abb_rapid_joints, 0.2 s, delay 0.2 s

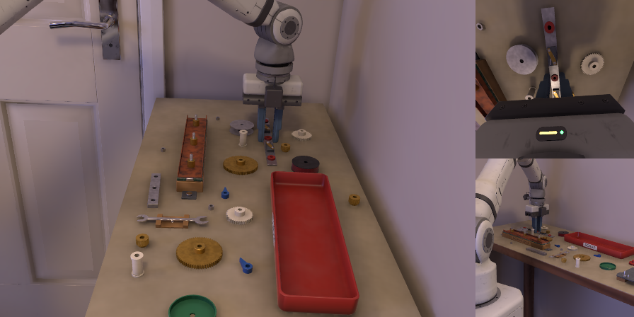R joints -16 48 73 0 59 -60, 694 184 12, 0 1 -100, 97 -25 0, 18. Torso joints 435. Base. Camera 367 -687 444, 26 85 -47, 96 -27 5
MoveAbsJ [-16.1,48.1,72.9,0.3,58.8,-59.7], vmax, fine, tool0;
g_MoveTo 17.6;
Set_torso [434.7];
Set_base [0.0,0.0,0.0];

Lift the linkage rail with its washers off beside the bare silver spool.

MoveAbsJ [-16.1,48.0,73.1,0.3,58.7,-59.7], vmax, fine, tool0;
g_MoveTo 32.6;
Set_base [0.1,0.0,0.0];
